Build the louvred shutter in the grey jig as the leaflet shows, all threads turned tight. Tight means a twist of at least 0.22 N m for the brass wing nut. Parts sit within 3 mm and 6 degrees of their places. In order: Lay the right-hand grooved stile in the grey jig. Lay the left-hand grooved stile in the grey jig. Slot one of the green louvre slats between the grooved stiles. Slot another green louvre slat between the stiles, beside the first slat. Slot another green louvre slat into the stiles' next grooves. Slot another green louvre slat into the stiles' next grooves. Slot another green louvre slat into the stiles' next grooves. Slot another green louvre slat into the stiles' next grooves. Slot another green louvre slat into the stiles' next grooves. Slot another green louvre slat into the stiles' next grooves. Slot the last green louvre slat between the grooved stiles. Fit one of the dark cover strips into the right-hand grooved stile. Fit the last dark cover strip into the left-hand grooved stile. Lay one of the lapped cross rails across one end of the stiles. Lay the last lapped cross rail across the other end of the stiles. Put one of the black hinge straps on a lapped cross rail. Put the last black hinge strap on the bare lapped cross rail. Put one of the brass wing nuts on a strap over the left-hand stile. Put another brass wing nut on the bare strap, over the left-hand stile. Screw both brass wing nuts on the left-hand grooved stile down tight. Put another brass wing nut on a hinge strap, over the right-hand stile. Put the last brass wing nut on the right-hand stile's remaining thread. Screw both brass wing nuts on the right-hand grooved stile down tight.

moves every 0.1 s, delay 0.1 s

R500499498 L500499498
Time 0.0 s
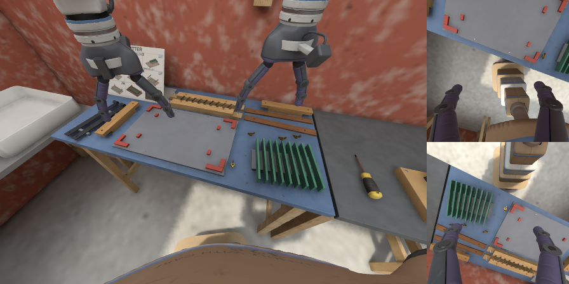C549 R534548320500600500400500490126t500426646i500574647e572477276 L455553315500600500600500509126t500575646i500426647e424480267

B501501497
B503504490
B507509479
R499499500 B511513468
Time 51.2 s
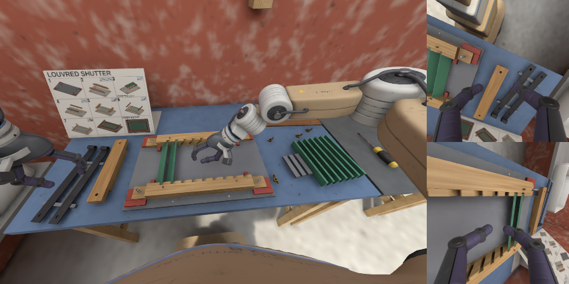C549 R495609320438579495422438492018t500483646i500517646e590535306 L403585291500600500414500449053t500535646i500465646e371503249

R566499498501497487500e532479488
R566500499501498487500e529479486
R566500499501498487500
R566499499501498487500
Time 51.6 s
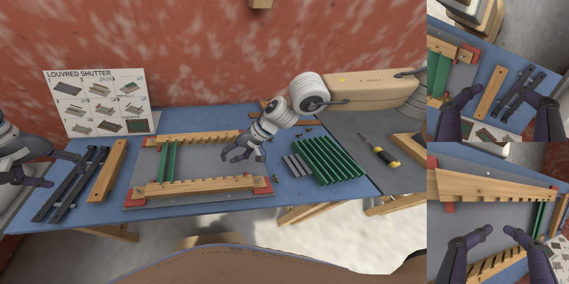C549 R522608320453588496413453488018t500483646i500517646e604527299 L403584291500600500414500449053t500535646i500465646e371503249

R565499499501498488500
R566500499501498488500
R566500499501498487500e519490484
R565500499501498487500e517488484
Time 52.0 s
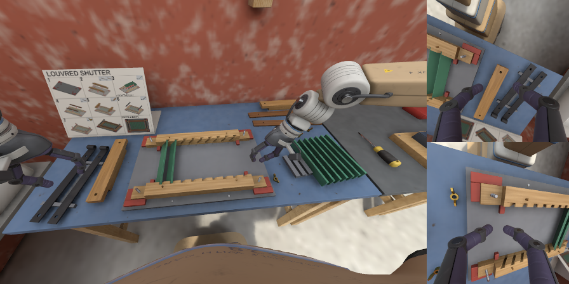C549 R548608319468595497407468485018t500483646i500517646e615523291 L403584291500600500414500449053t500535646i500465646e371502249

R565499499501497487500
R566500499501497487500
R566500499502498487500
R564500499502498487500
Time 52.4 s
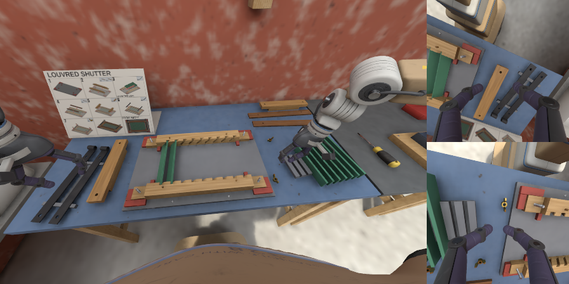C549 R575609319484599497403484481018t500483646i500517646e623522283 L403585291500600500414500449053t500535646i500465646e371503249

R555500498502498489500
R545499499501499491500
R530499499501499493500
R517499499
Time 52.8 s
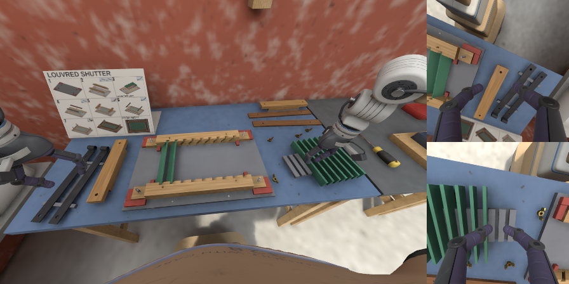C549 R596610319497600499402497480018t500483646i500517646e627522278 L403585291500600500414500449053t500535646i500465646e371503249

R507499499
hold
hold
hold
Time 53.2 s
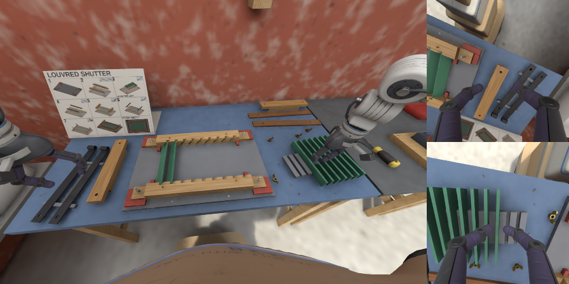C549 R599610319499600500402499479018t500483646i500517646e627523278 L403585291500600500414500449053t500535646i500465646e371503249

hold
hold
R498499499
hold
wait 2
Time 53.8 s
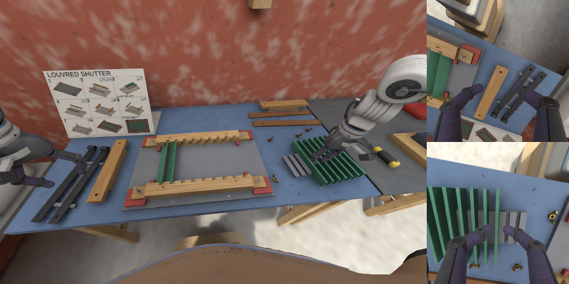C549 R599610319500600500402500479018t500483646i500517646e627522278 L403585291500600500414500449053t500535646i500465646e371503249

R500511499e497501504
R501522499
R501525498
R500519499t500505500i500496500
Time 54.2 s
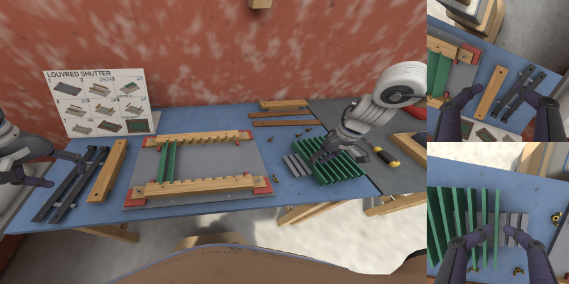C549 R599616319500600499402499479018t500483646i500517646e627524279 L403584291500600500414500449053t500535646i500465646e371503249

R500512499
R500506499t500505500i500496500
R500502499t500505500i500495500
Rt500505500i500495500
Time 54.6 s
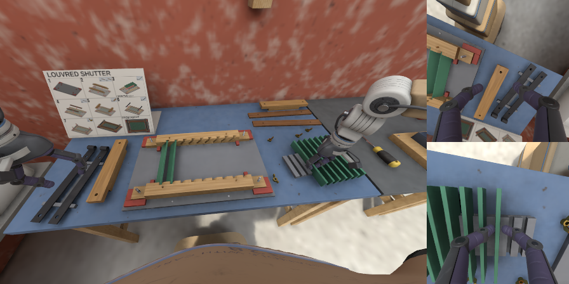C549 R599621319500600500402499479009t500488646i500513646e626526280 L403584291500600500414500449053t500535646i500465646e371503249

Rt500505500
Rt500504498i500494497
Rt500512493i500481490
Rt500520488i500469481
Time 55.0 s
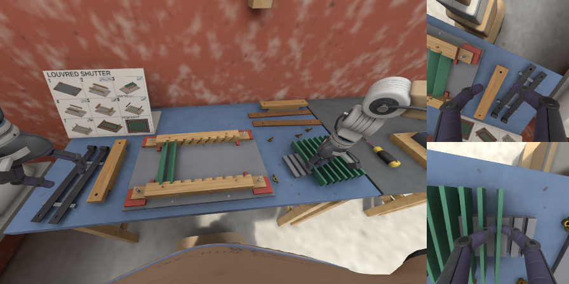C549 R599621319500600500402499479005t500491646i500512647e626526280 L403584291500600500414500449053t500535646i500465646e371503249

R499496499t500523487i500467480
R499484499
R499470499t500521488
R497462499
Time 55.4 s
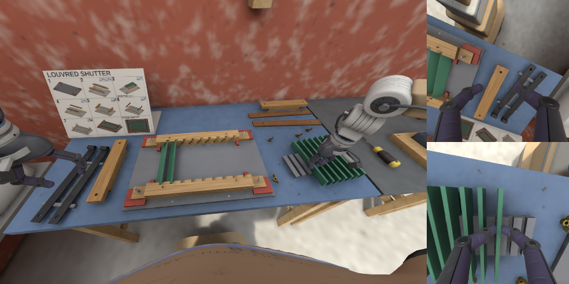C549 R599617319499600500402499479002t500492645i500510646e627524279 L403584291500600500414500449053t500535646i500465646e371503249

R492462499500500501500
R477473500499501504500
R462487500498502507500e488491512
R451496500498501509500e485494516
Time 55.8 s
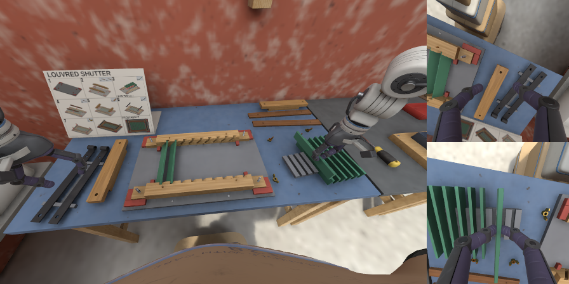C549 R592605320496600500402496480002t500492645i500510646e625519280 L403584291500600500414500449053t500535646i500465646e371503250

R448499499498501510500
R446500499498502511500
R447500499498502511500
R447500499499502511500
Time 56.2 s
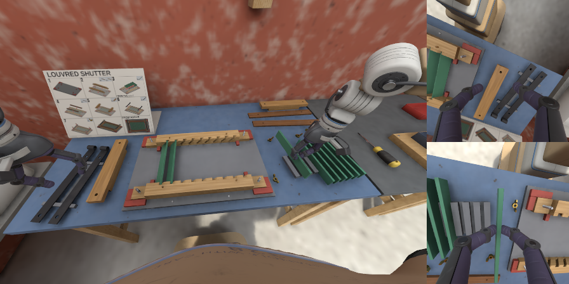C549 R574605320484599497403484482002t500492645i500510646e621519285 L403584291500600500414500449053t500535646i500465646e371503249

R447500499499502511500
R448500500499502510500e481504517
R447500500499501511500e479505517
R447500500499501511500
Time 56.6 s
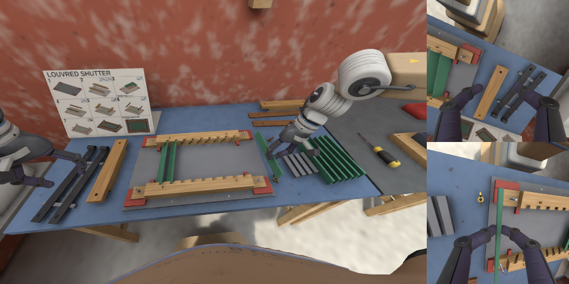C549 R551605320471595496406470485002t500492645i500510646e614521292 L403584291500600500414500449053t500535646i500465646e371503249

R447500500499502511500
R447500500499502511500
R448500500499502511500
R447500500499502511500e477513515
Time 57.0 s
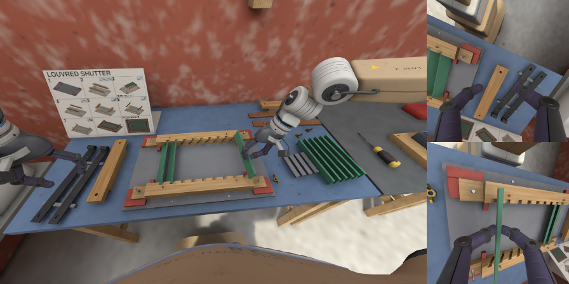C549 R526605320455589494411455488002t500492645i500510645e603526300 L403584291500600500414500449053t500535646i500465646e371503249

R448500500500502511500e476513513
R447500500500502511500e473516512
R448501500500502511500e473517511
R447500500500503511500
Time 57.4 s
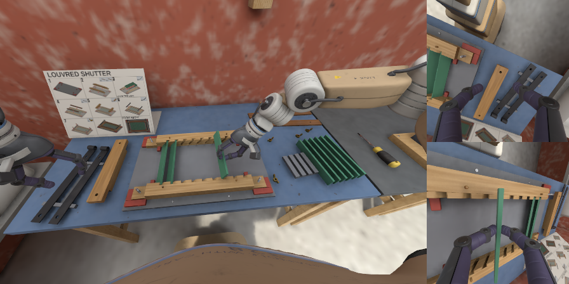C549 R504606320443582494419443491002t500492645i500510645e592532305 L403585291500600500414500449053t500535646i500465646e371503249

R449501500500502510500
R450502500500502510500
R456503500500502509500
R473508500500502506500
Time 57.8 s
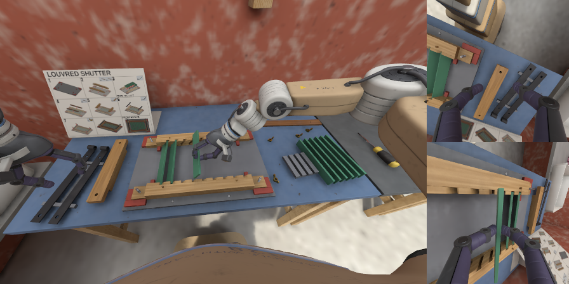C549 R482606321432573495427432493002t500492645i500510645e580540308 L403584291500600500414500449053t500535646i500465646e372503249

R491512499501501503500
R500510500
R502506500
hold
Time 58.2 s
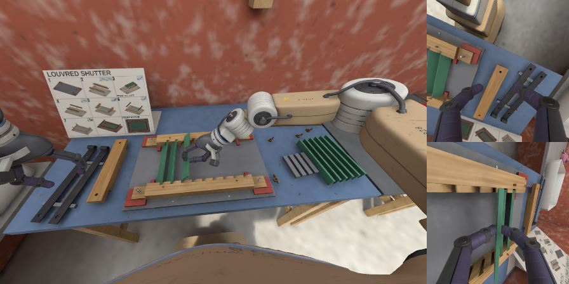C549 R478610321430571496429429494002t500492645i500510645e578543308 L403584291500600500414500449053t500535646i500465646e372503249

hold
hold
hold
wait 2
R502498498
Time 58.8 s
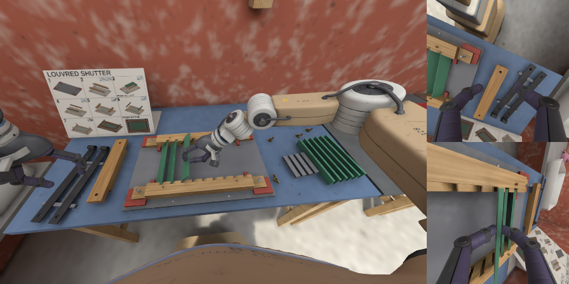C549 R477611321429571496429429494002t500492645i500510645e578544308 L403584291500600500414500449053t500535646i500465646e372503249

R503498498
hold
hold
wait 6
R501502499500500501500
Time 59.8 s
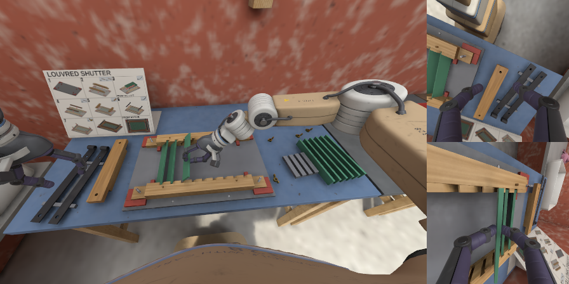C549 R478611321429571496429429494002t500492645i500510645e579544308 L403584291500600500414500449053t500535646i500465646e372503249

R502504499500500502500
R502506499500499503500
R502506499501499503500
R500505499501500503500
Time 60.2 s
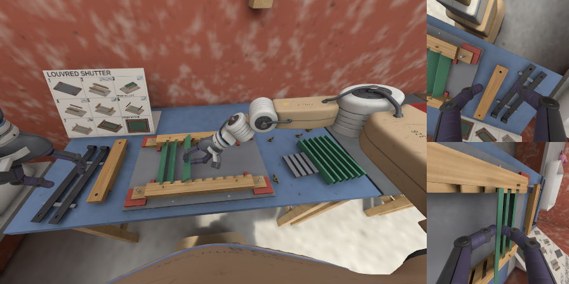C549 R478613321427568496432427493002t500492645i500510645e580547307 L403584291500600500414500449053t500535646i500465646e372503249

R499505498
R498503499500500501500
R499501499
R500500499
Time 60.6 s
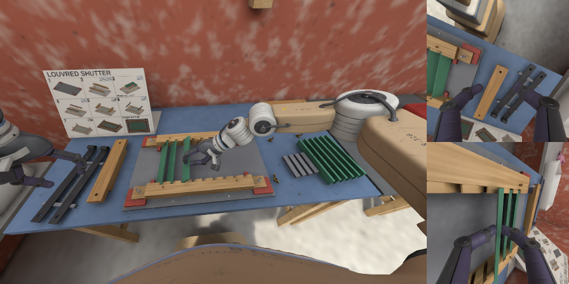C549 R477615321426567496433426493002t500492645i500510645e580549307 L403584291500600500414500449053t500535646i500465646e372503249

hold
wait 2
R495504498
R489510498e486505500
R487512498e483506500
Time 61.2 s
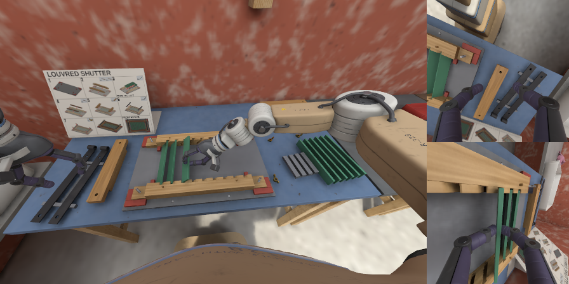C549 R475617320426567496433426493002t500492645i500510645e576550307 L403584291500600500414500449053t500535646i500465646e371503249

R490509498t500516491i500475486
R494506498t500506497i500491496
R497503498t500499500i500501500
Rt500497500i500503500
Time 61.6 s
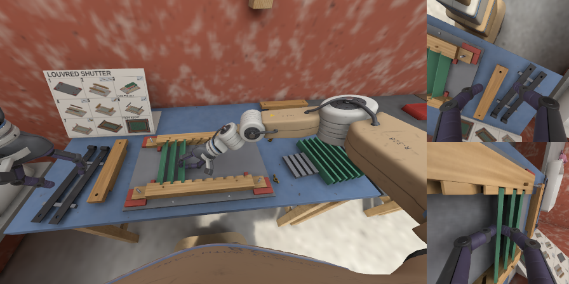C549 R472621320426567496433426493002t500491645i500510646e573552307 L403585291500600500414500449053t500535646i500465646e372503249

Rt500496500i500504500
hold
hold
Rt500497500
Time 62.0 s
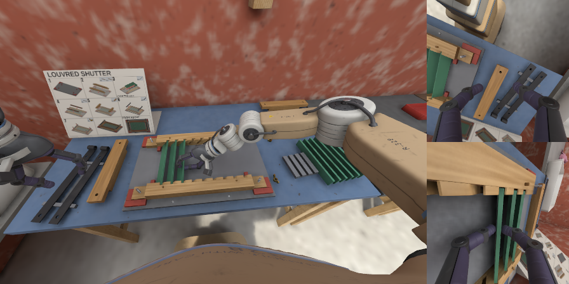C549 R471621320426567496433426493011t500487645i500514646e573552307 L403585291500600500414500449053t500535646i500465646e372503249

hold
R502498500t500497501i500501501
R508491500
R514483500t500498501i500502501
R517472499
R519466499500500498500t500499500i500501500
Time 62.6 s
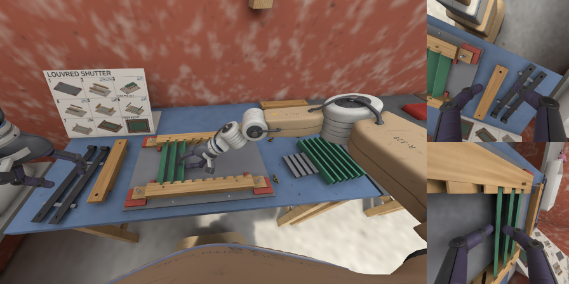C549 R475617320426567496433426493016t500483646i500516647e578549307 L403585291500600500414500449053t500535646i500465646e372503249

R533473500500499494500
R550486500500498491500e529473497
R561496499500498489500e533475494
R565499499501498488500
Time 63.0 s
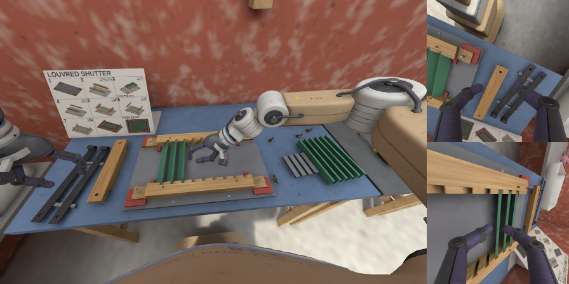C549 R487609321431572496428431492018t500483646i500517647e586541307 L403585291500600500414500449053t500535646i500465646e372503249

R564499499501497488500
R564499499501497488500
R566499499500498487500
R566500499500498487500e527482484
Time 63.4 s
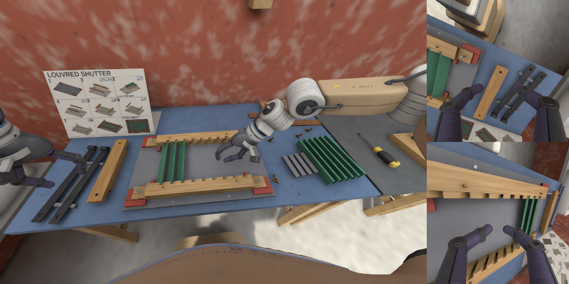C549 R513609321443582495418443489018t500482646i500517647e601533302 L403585291500600500414500449053t500535646i500465646e371503249

R564500500501498487500e524481484
R564500500501498487500
R564499500501498487500
R564500499501498487500
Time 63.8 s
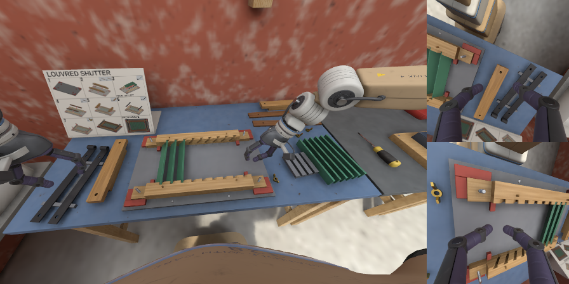C549 R539608321458591496410458486018t500482646i500517647e612526294 L403584291500600500414500449053t500535646i500465646e371503249

R564499499501498488500
R565500499501498487500e516493484
R564500499502498487500e513493485
R564500499502498487500e512493485
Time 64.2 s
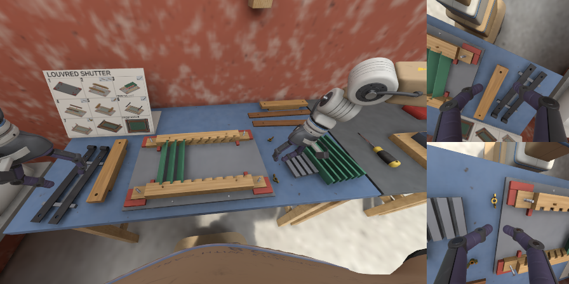C549 R569609321476597497404476483018t500482646i500517647e622522284 L403584291500600500414500449053t500535646i500465646e371503249

R565500499502498487500
R562500499501498488500
R554499499501498489500
R542499499501499491500
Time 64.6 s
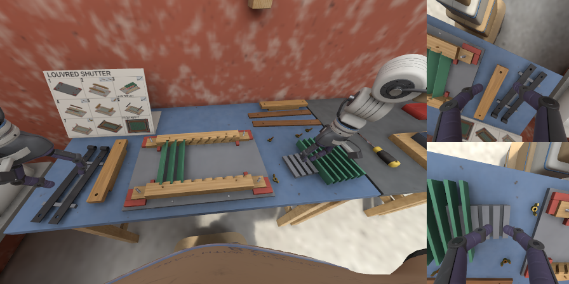C549 R595610321492600499402492480018t500482646i500517647e627522278 L403585291500600500414500449053t500535646i500465646e371503249

R529499499501499493500
R517499498
R507499499500500498500
hold
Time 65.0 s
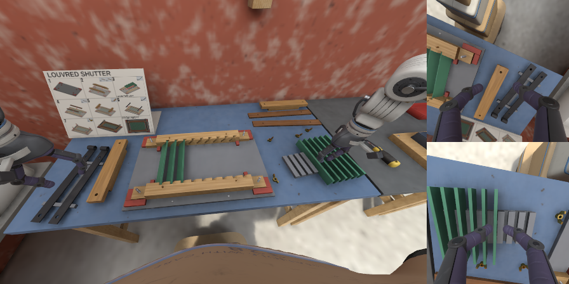C549 R605610320499600500402499479018t500482646i500517647e629523276 L403585291500600500414500449053t500535646i500465646e371503249

hold
hold
hold
hold
R498499499
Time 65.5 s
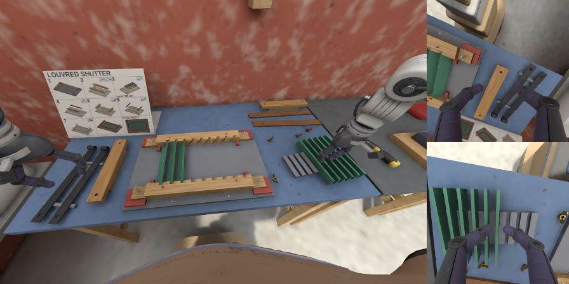C549 R606610321500600499402500479018t500482646i500517647e629523276 L403585291500600500414500449053t500535646i500465646e371503249

hold
hold
hold
R500510499
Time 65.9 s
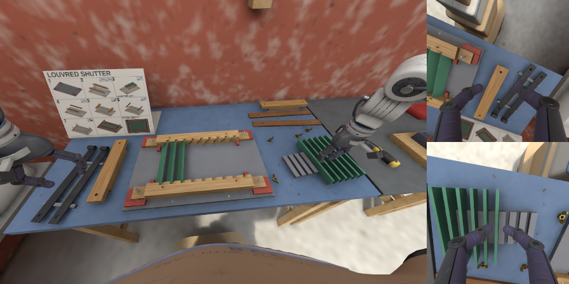C549 R605610321500600499402500479018t500482646i500517647e628523276 L403585291500600500414500449053t500535646i500465646e371503249

R500521499
R501524499501499500500
R500519499t500505500i500495500
R500512499
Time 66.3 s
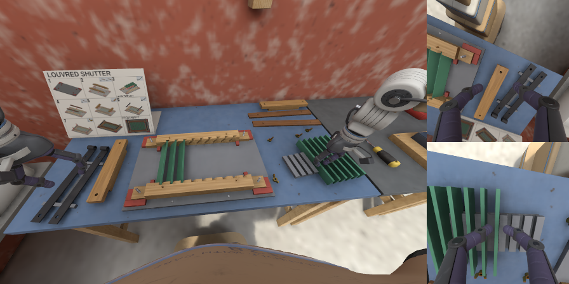C549 R606618321500600500402500478018t500482646i500517647e628525277 L403585291500600500414500449053t500535646i500465646e371503249

R500507499t500505500i500494500
R500502499t500505500i500494500
Rt500505500i500494500
Rt500503500i500497500
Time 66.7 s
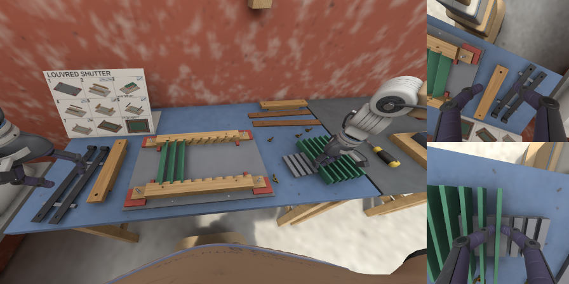C549 R606621321500600500402500478006t500489646i500511647e628527278 L403585291500600500414500449053t500535646i500465646e371503249

Rt500509496i500486494
Rt500517490i500474484
Rt500524485i500465476
R500496499t500523487i500466478
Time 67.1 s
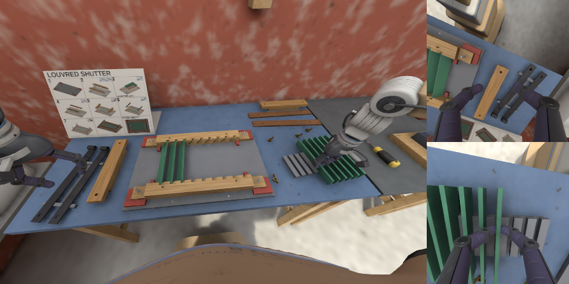C549 R606621321500600500402500478002t500491646i500509646e628527278 L403585291500600500414500449053t500535646i500465646e371503249

R499483499t500523487
R498469499
R495461499
R490461499499500501500
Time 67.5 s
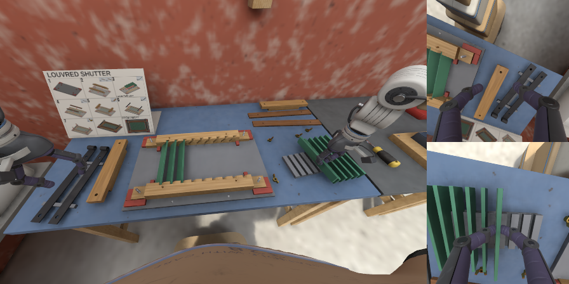C549 R605611321500600501402500478001t500491645i500509646e629524276 L403584291500600500414500449053t500535646i500465646e371503249

R473474500498501505500
R457489500498502509500
R446497499498502511500e487496515
R443499499498502511500
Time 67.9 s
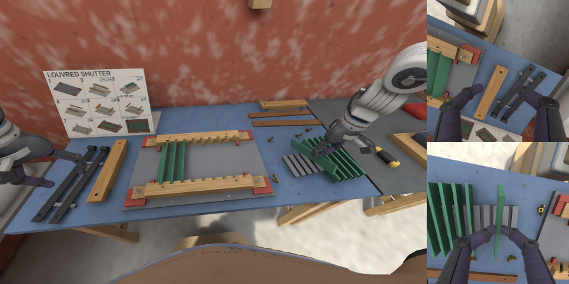C549 R593605321491600499402491480001t500491645i500509646e627521278 L403585291500600500414500449053t500535646i500465646e371503249

R443499499498502511500
R443500499498502512500
R444500499498502512500
R443501499499502512500
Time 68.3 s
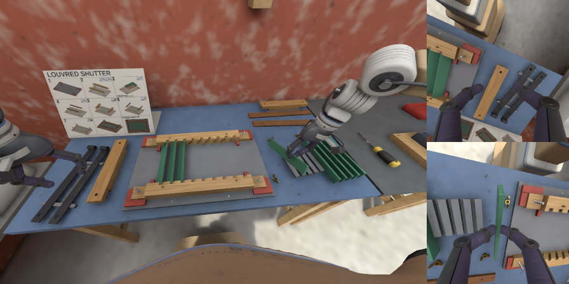C549 R566605321475597496405475484001t500491645i500509646e620522286 L403584291500600500414500449053t500535646i500465646e371503249

R443500499499502512500e482504517
R443500499499502512500
R443500499499502512500
R443501500499502512500
